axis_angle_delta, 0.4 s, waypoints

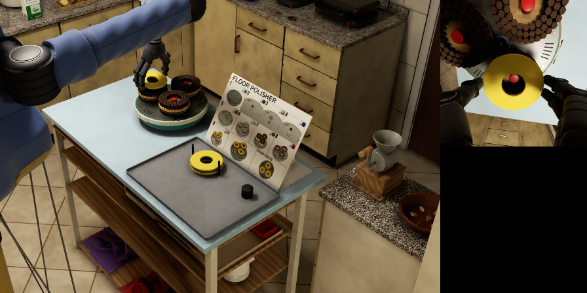R 896 -21 173, 3 13 -99, -98 21 -1, 116, tips 0 -71 177, 15 68 178, -15 68 179. Base. Camera -885 -1337 1393, 71 40 -58, 49 -87 1

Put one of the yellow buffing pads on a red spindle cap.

position: -0.1 0.1 -0.5; rotation: 0.86 0.52 0.01 0.6; gripper: 10.2; thumb: 0.0 0.8 0.1; index: 0.0 -0.7 0.1; middle: 0.0 -0.6 0.1
base: 0.0 0.0 0.0
